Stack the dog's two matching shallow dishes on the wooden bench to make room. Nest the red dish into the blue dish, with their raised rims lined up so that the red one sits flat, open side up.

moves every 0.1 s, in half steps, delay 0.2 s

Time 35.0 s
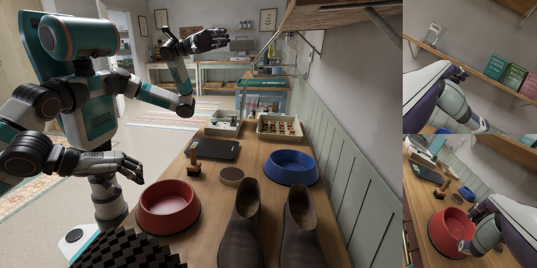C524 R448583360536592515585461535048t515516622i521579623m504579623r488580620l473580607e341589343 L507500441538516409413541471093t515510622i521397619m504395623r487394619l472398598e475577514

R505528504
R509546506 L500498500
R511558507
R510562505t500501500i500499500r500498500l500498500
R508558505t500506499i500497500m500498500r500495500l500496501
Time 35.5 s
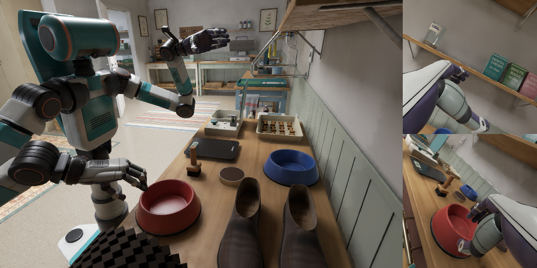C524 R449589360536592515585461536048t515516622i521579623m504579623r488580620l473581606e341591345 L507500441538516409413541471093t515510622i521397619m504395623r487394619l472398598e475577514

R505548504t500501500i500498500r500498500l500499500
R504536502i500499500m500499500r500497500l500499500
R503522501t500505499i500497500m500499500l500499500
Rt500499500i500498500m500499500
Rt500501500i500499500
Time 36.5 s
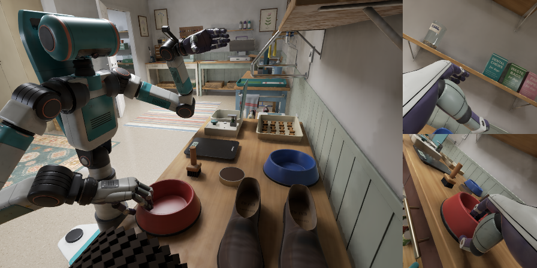C524 R452604362536592515585461536037t515523621i521573623m504575623r488573620l472574608e339597351 L507500441538516409413541471093t515510622i521397619m504395623r487394619l472399598e475577514

Rt500498500i500495500m500495500r500494500l500502500
Rt500498500i500499500m500495500r500494500
Rr500499500
Rm500495500
Rm500495500l500501500
Rm500495500
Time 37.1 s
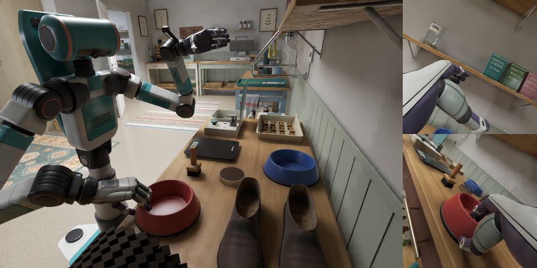C524 R452604362536592515585461536032t515521622i521570623m504567623r488566620l472574608e339597351 L507500441538516409413541471093t515510622i521397619m504395623r487394619l472399598e475577514

Rt500507499i500494499m500499499r500497499
Rt501514496i500490498m500498498
Rt502521494i500487497m500496497r500496499l500499500
Rt502519495m500495498
Rm500494498
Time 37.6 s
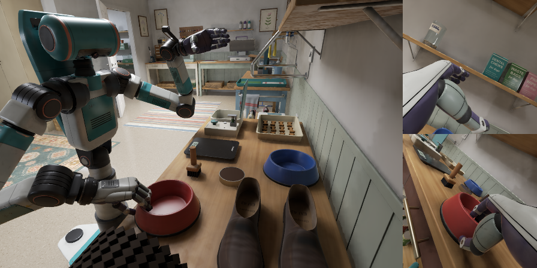C524 R452604362536592515585461535029t515523622i521569623m504565623r488566620l472575608e339597351 L507500441538516409413541471093t515510622i521397619m504395623r487394619l472398598e475577514

Rr500496499l500498500
Ri499488498
Rl500497500
hold
R500490500
R500472500
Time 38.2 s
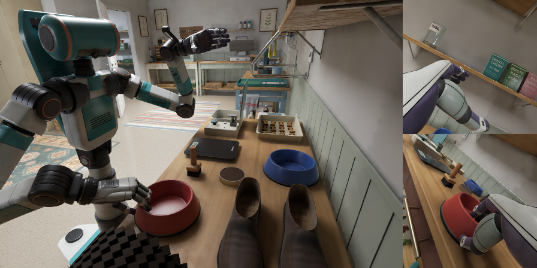C524 R452604362535592515585462536027t515525622i521568623m504564622r487565620l473572608e340597351 L507500441538516409413541471093t515510622i521397619m504395623r487394619l472398598e475577514

R504448500m500496499l500497500e517490482
R510430501t500513497i500492499m500498500r500498500
R513426501t500515496i500491498
R514428500t500517495i500489498m500497499
R513438499t500519494i500488497r500497499
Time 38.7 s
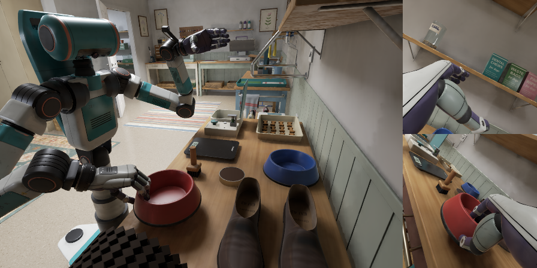C524 R453594362535592515585462535027t516524622i521568623m504564622r487564619l473570608e343594347 L507500441538516409413541471093t515510622i521397619m504395623r487394619l472398598e475577514

R512448500501500497500r500496499
R507466500t501521494i500487497m500495499
hold
hold
R498498501
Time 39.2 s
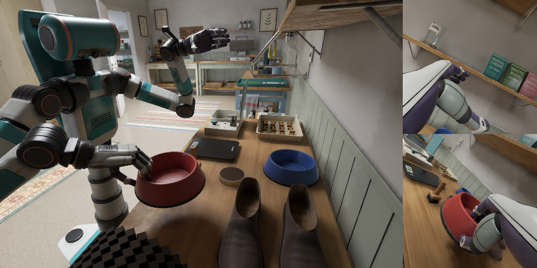C524 R456580361536592515585461535026t515524622i521567623m504563623r487563620l473569608e350586338 L507500441538516409413541471093t515510622i521397619m504395623r487394619l472398598e475577514

hold
R514492508
R534484516
R556476526500502500500
R575474533e586474472
R587474540499502498500e607492487
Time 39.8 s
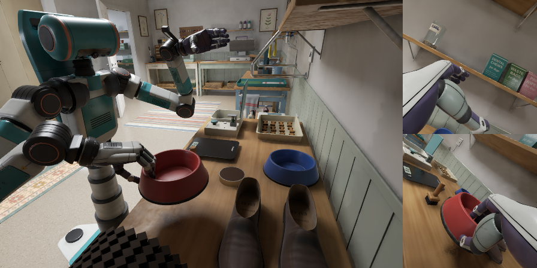C524 R460578363536592515585461535026t515524622i521567623m504563623r487563620l473569608e354584336 L507500441538516409413541471093t515510622i521397619m504395623r487394619l472398598e475577514

R592476541499502498500t500521493r501497499e619508506
R593476543e623514520
R595480546501502497500
R595486546499502498500
R595488546499502498500
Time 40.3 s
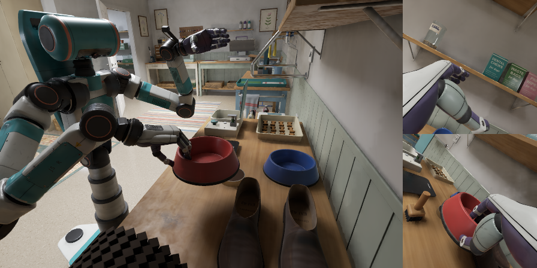C524 R483572373535593514586463534026t515524622i521567623m504563623r488563620l473569608e383582334 L507500441538516409413541471093t515510622i521397619m504395623r487394619l472399598e475577514

R594490545499502498500
R594494545
R595500546502504499500
R595504546
R595506546499502498500
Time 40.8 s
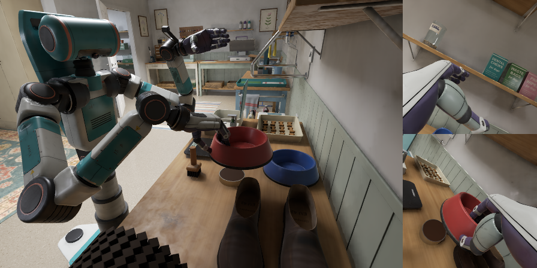C524 R510570385534593512587464533025t515524622i521567623m504563623r488563620l473569608e411581345 L507500441538516409413541471093t515510622i521397619m504395623r487394619l472399598e475577514

R593510546
R593516546499502498500
R591524544499504498500
R582530541
R569536535
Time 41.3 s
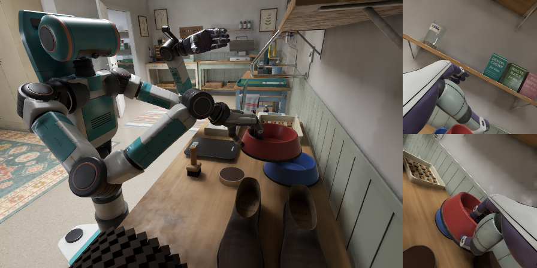C524 R536573397533594512588465531025t515524622i521567623m504563623r488563620l473569608e431577360 L507500441538516409413541471093t515510622i521397619m504395623r487394619l472398598e475577514

R554536525499502498500
R538532519
R520522513
R507508507
hold
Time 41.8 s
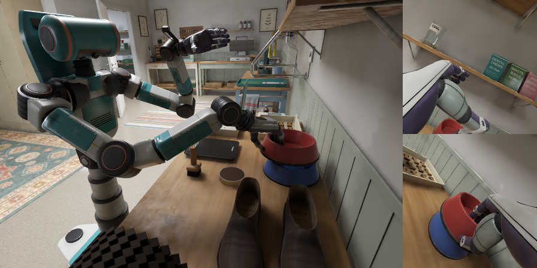C524 R553583405533594510589465530025t515524622i521567623m504563623r488563620l473569608e441573374 L507500441538516409413541471093t515510622i521397619m504395623r487394619l472398598e475577514

hold
Rt499520494l499499500
hold
hold
R498496501
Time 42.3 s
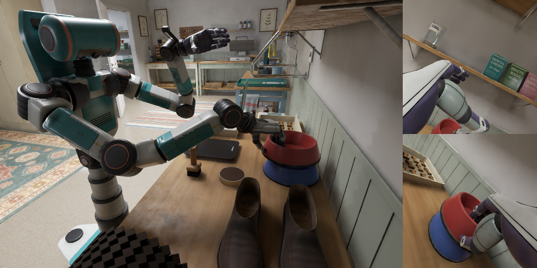C524 R554584406534594510589465530025t515524622i521566623m504563623r488563620l472569608e442573375 L507500441538516409413541471093t515510622i521397619m504395623r487394619l472398598e475577514

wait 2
R500500500
R507512500
R514526500
R513538501500500500500
R508542502
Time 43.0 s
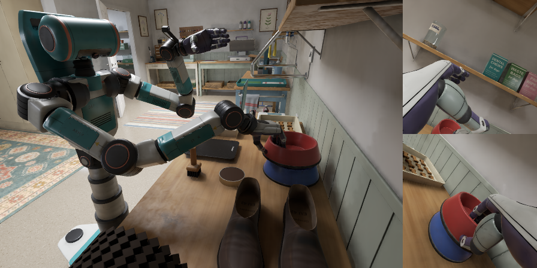C524 R555586406533594510589465530025t514524622i521566623m504563623r488563620l472569608e442574375 L507500441538516409413541471093t515510622i521397619m504395623r487394619l472398598e475577514

R503542501
R500536500
R500524500
R498516501
R498508501
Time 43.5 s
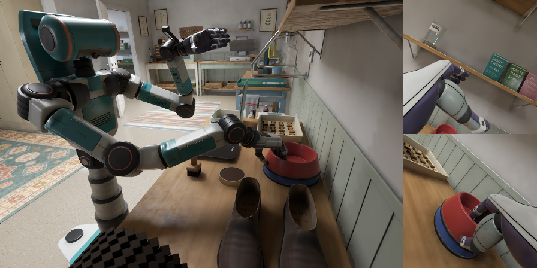C524 R557597406533594510589465530025t514524622i521566623m504563623r488563620l472569608e442576378 L507500441538516409413541471093t515510622i521397619m504395623r487394619l472398598e475577514

R498502501500500500500
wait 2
Rt500511497i500494499m500498499r500499500l500499500
Rt501500500i500501500m501500500r500501500l500501500
Rt500499500m500501500
Rm500501500r500501500l500501500
Rt499500500i500501500r500501500l500501500
Rt500499500i500501500m500502500r500502500l500502500
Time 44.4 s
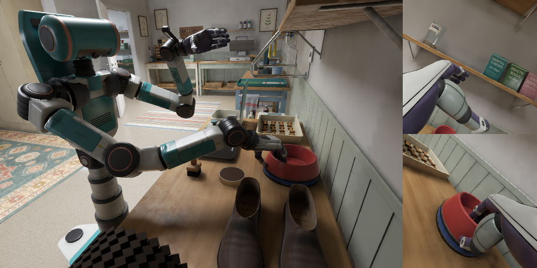C524 R557599406533594510589465530029t514522622i521568623m504564623r488565620l473570608e442577379 L507500441538516409413541471093t515510622i521397619m504395623r487394619l472399598e475577514

Rt500496500i500505500m500505500r500505500l500505500
Rm500509500r500508500l500504500
Rr500507500l500503500
Rt501501500l500502500
R499488498t501500500i500502500m500503500r500503500l500503500
R499470498t500498500i500505500m500505500r500505500l500505499
R497448499t500498500i500503500m500503500r500504500l500503500
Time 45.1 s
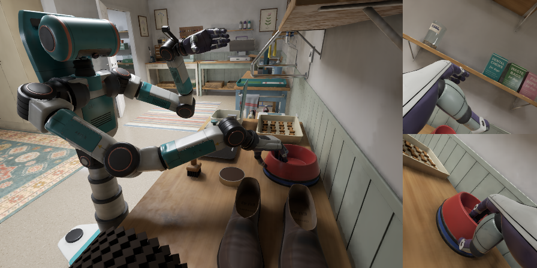C524 R557599406533594510589465530039t515519622i521573623m504573623r488573620l473575608e441577379 L507500441538516409413541471093t515510622i521397619m504395623r487394619l472398598e475577514

R494432499502500499500t500496500i500504500m500505500r500505500l500504499
R485424495502500496500t500498500i500501500m500501500r500502500l500501500
R473424491501500494500t500496500i500504500m500504500r500504500l500504499
R464432487503500493500t500498500i500502500m500501500r500502500l500502500
R458444486503500493500t500497500i500504500m500504500r500504500l500504499
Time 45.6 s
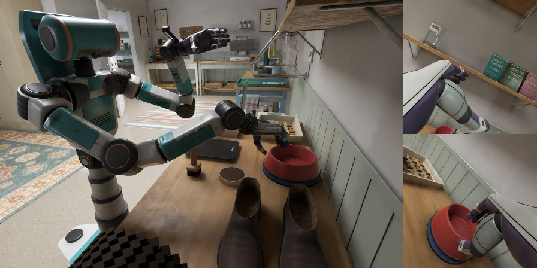C524 R555582405535593511588463529047t515516622i521578623m504578623r488579620l473580607e442574376 L507500441538516409413541471093t515510622i521397619m504395623r487394619l472398598e475577514

R458462486504500495500m500502500r500502500
R464474487t500497500i500504500m500504500r500504500l500503499
R474482493502498499500
hold
R497498499500500500500
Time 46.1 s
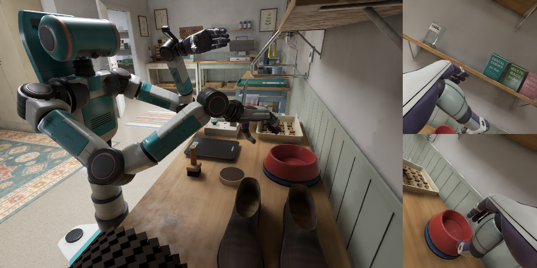C524 R545570402540591513586458528056t515512622i521583623m504583623r488583620l473585606e437576367 L507500441538516409413541471093t515510622i521397619m504395623r487394619l472398598e475577514

hold
hold
hold
hold
hold
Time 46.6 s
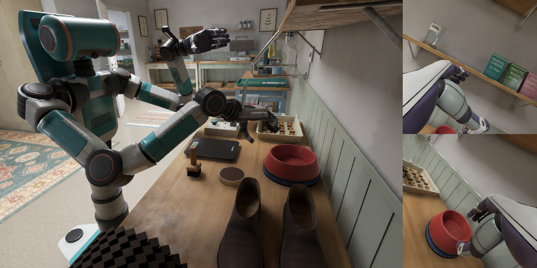C524 R544570402540591514586458529058t515511622i521584623m504584623r488585620l473585605e436576366 L507500441538516409413541471093t515510622i521397619m504395623r487394619l472398598e475577514

hold
hold
hold
hold
hold
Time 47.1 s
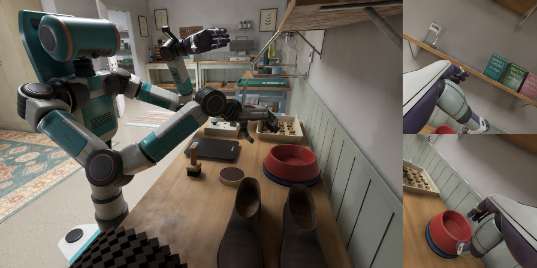C524 R544570402540591514586458529058t515511622i521584623m504584623r488585620l473585605e436576366 L507500441538516409413541471093t515510622i521397619m504395623r487394619l472398598e475577514

done
